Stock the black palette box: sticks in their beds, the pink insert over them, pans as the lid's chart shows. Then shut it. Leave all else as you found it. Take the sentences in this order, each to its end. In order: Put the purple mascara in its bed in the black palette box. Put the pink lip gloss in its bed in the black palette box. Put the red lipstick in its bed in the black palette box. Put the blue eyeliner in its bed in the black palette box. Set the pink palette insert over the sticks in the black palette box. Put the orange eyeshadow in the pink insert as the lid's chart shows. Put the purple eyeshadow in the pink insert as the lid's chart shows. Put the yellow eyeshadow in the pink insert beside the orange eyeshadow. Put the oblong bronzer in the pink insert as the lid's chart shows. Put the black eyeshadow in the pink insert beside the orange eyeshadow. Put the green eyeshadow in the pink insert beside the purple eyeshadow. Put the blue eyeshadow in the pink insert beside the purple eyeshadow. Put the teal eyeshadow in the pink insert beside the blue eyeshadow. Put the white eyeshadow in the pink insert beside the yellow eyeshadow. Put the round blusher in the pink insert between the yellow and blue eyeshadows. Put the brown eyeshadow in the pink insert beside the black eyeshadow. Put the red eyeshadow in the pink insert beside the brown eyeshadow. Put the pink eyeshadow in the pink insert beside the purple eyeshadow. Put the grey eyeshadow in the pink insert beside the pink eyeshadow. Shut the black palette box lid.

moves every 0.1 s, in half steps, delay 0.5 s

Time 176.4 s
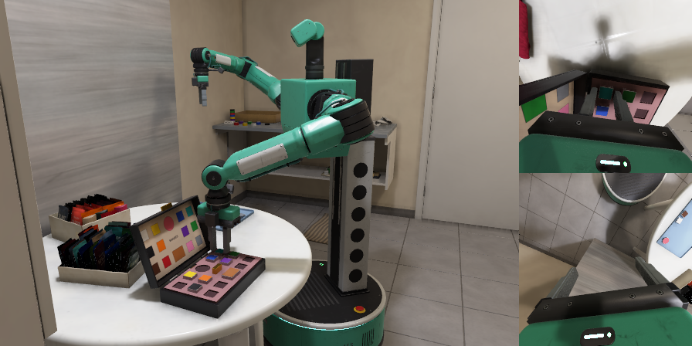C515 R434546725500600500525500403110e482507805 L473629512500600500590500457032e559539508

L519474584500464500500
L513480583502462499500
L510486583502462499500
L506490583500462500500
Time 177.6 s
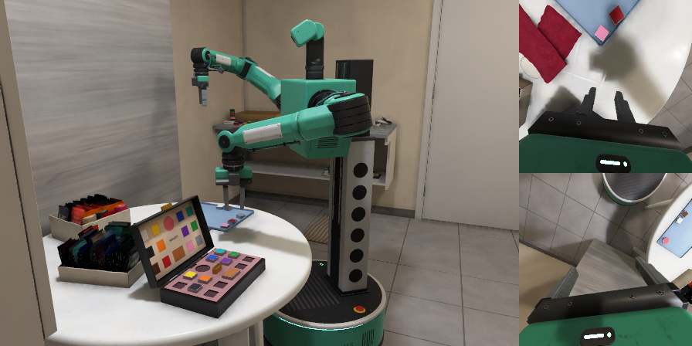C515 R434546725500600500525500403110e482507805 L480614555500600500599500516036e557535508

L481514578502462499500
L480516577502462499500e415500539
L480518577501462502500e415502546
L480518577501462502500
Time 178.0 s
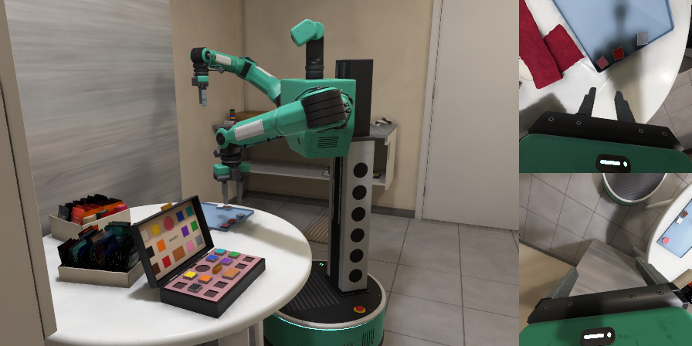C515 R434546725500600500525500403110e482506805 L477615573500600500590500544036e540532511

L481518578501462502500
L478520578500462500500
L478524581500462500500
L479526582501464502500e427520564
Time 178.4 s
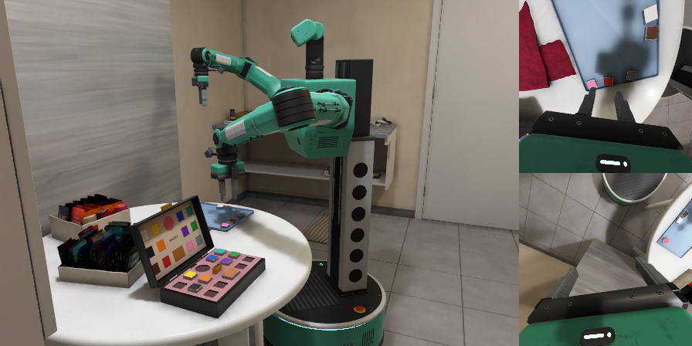C515 R434546725500600500525500403110e482507805 L473618590501600500574499567036e522532519

L480522577501474502500e436518563
L485518566501484502500e450518554
L491514547501490502500
L495508528
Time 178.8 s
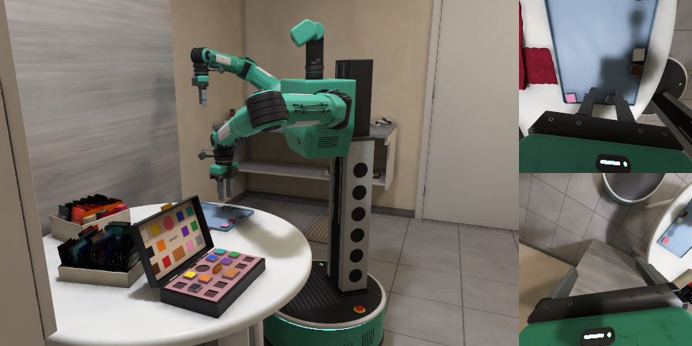C515 R434546725500600500525500403110e482507805 L467623607501600500552500586036e504535529

L497504514
L500502507
hold
hold
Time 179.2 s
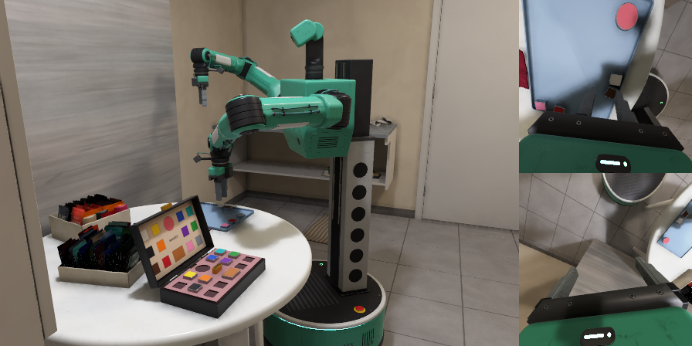C515 R434547725500600500525500403110e482507805 L463628624500600500533500594036e490539543

L502498499
hold
hold
hold
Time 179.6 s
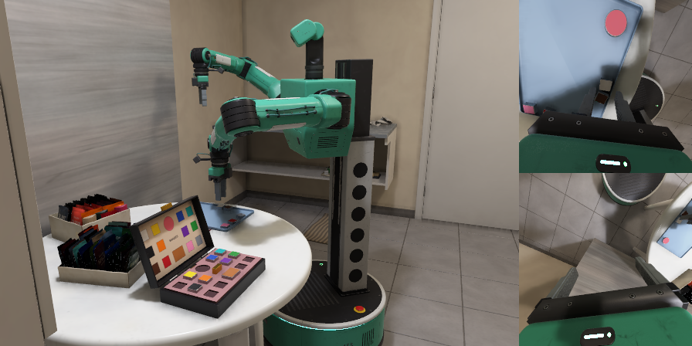C515 R434546725500600500525500403110e482507805 L462630629500600500532500595036e487540547

hold
L502500496
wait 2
L503498498
hold
L502502499
L500516500
L497530499500502500500
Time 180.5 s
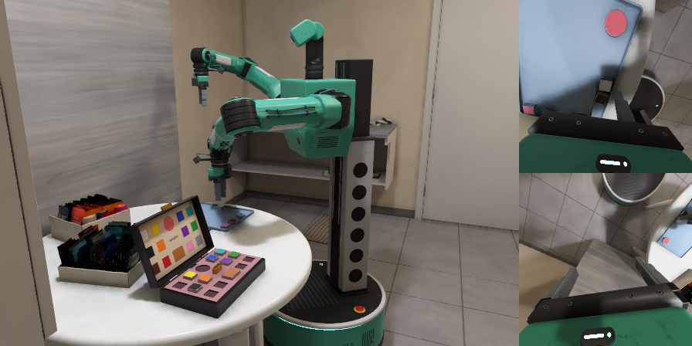C515 R434547725500600500525500403110e482507805 L462630628500600500532500595036e487541546

L499534498
L499526498
L502514499
L503506501
hold
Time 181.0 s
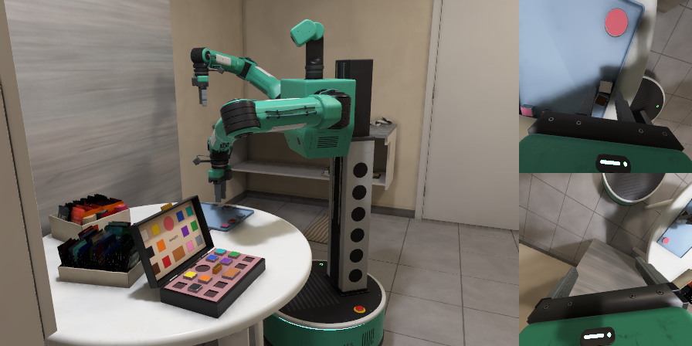C515 R434546725500600500525500403110e482507805 L461633628500600500532500595036e487541546

hold
L502498499500500500496
hold
L502498499500500500496
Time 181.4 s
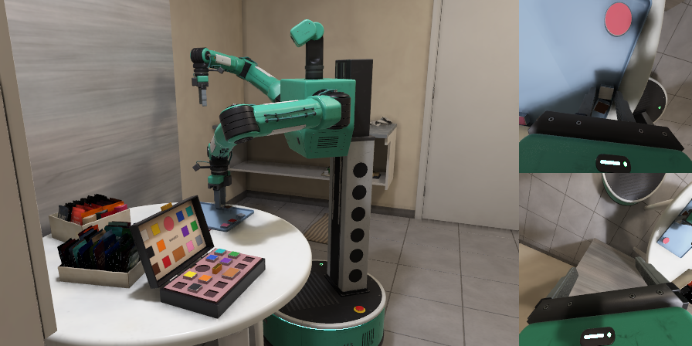C515 R434547725500600500525500403110e482507805 L461638628500600500533500595036e487545547

hold
L502498499500500500496
hold
L502500499500500500496
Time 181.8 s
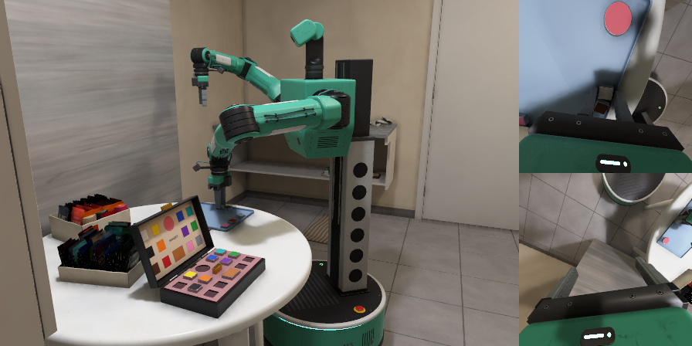C515 R434547725500600500525500403110e482507805 L461638628500600500533500595032e487546547

hold
L502498499501500502496
hold
L502500499500500500505
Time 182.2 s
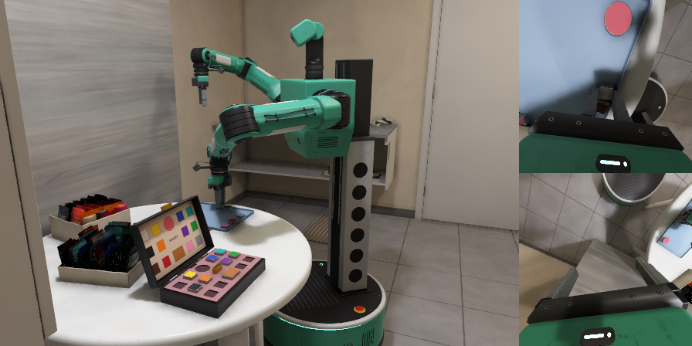C515 R434547725500600500525500403110e482507805 L461638628500600500533500595025e486545548

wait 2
L502490499
L503480498
L507464493
L512454482500498500500e515466480
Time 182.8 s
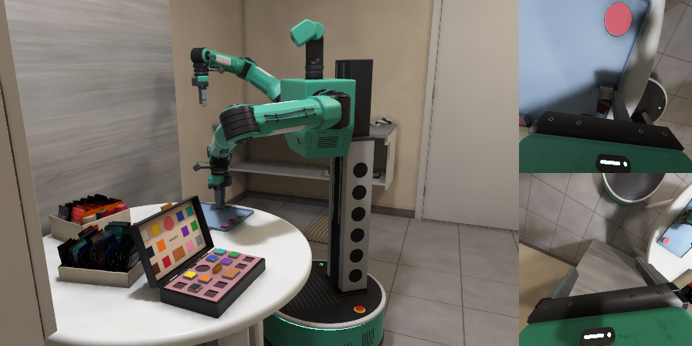C515 R434547725500600500525500403110e482507805 L461638628500600500533500595025e487546547

L523450455500494500500
L537454426500490500500
L541460407500484500500
L541466400500478500500
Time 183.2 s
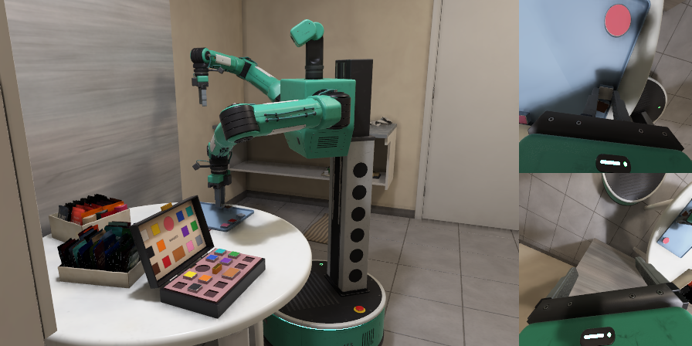C515 R434547725500600500525500403110e482507805 L461636628500600500533500595025e487544547

L537472395499472498500e597480426
L534476394499468498500e604482432
L530478392500468500500
L527480390500468500500
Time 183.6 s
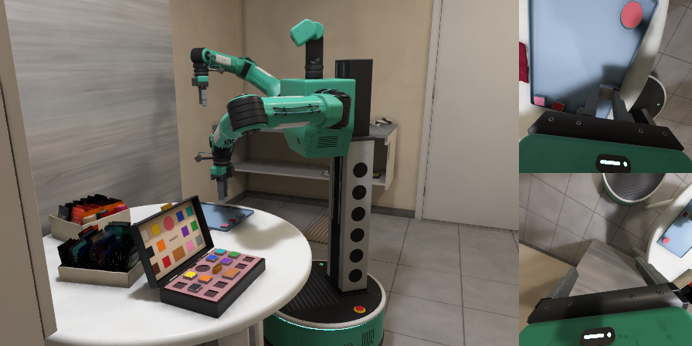C515 R434547726500600499525499403110e482506805 L466626619500600500529500596025e495537538

L522482390499468498500
L517484389499468498500
L513486387500468500500e595502476
L508486388498468501500e585502483
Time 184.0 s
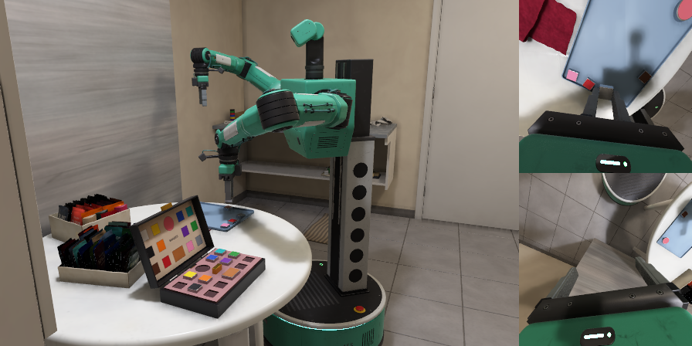C515 R434546725500600500525499403110e482507805 L473620597500600500509500600025e517533521

L504488388498468501500
L500492386499468498500
L494494388499468498500
L491494387498468501500
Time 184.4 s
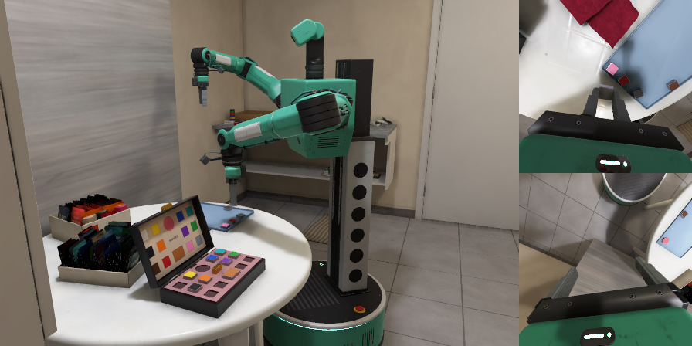C515 R434546725500600500525500403110e482506805 L478616573500600501484499599025e542535511

L486496391498468501500
L481498390498468501500
L476500390498468501500
L472500391498468501500e479492502
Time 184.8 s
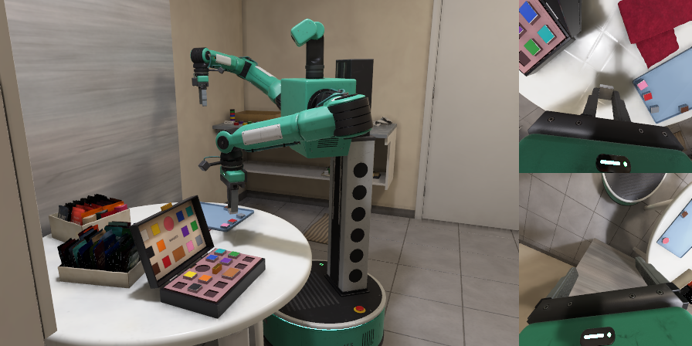C515 R434546725500600500525500403110e482506805 L479614548500600501461499592025e560537508

L467502394497468499500e461486503
L462504395497468499500
L459508397498468501500
L455512398498470501500
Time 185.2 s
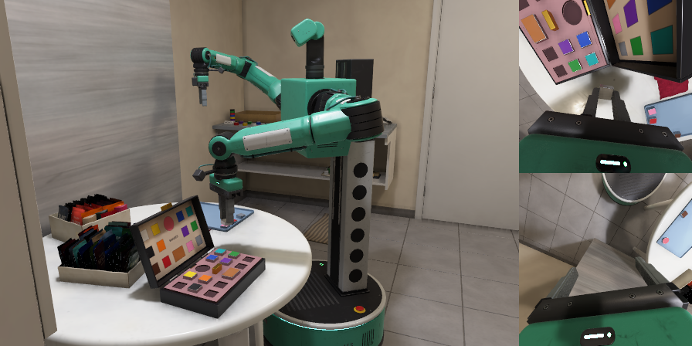C515 R434546725500600500525500403110e482506805 L476613524500600501440500580025e565538507

L450518401498474501500
L448522410498478501500
L453528423498486501500
L461532442498492501500
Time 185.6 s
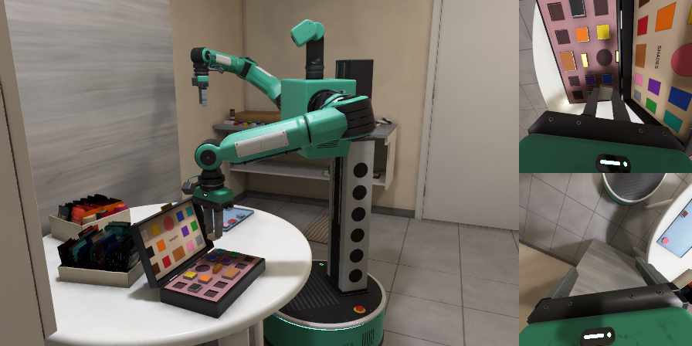C515 R434546725500600500525500403110e482507805 L469615500501600500422500563025e559537508

L476530468
L489524488
L497516499
L499508503
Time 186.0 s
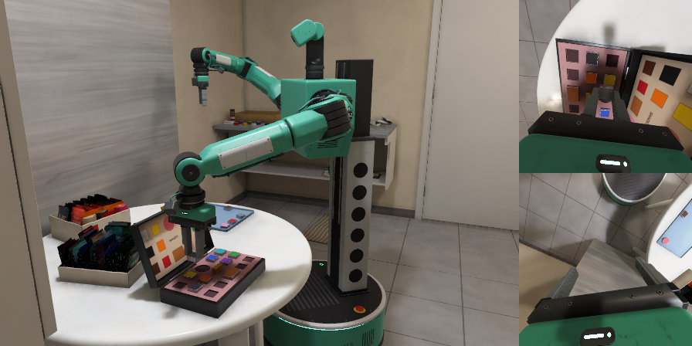C515 R434546725500600500525500403110e482507805 L459619478501600501411500546025e543539510

hold
hold
L501498502
hold
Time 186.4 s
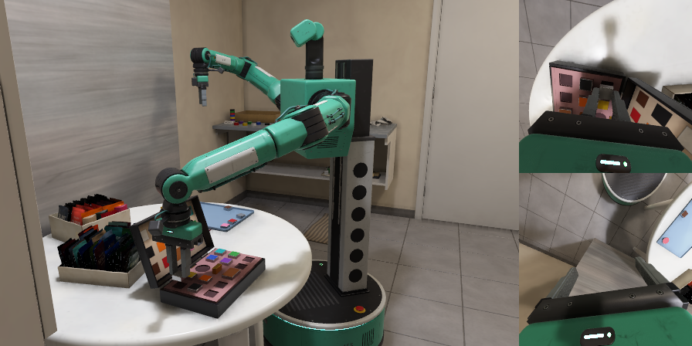C515 R434546725500600500525500403110e482507805 L454625469500600500409500542025e531544514

hold
hold
hold
L502496503
L502496506
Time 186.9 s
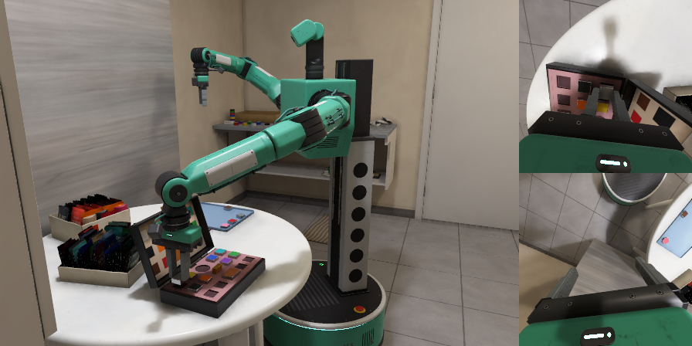C515 R434546725500600500525500403110e482507805 L453627469500600500410500543025e530545514

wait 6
L501508502
L501516502
L501516502
L501508502
L501504502
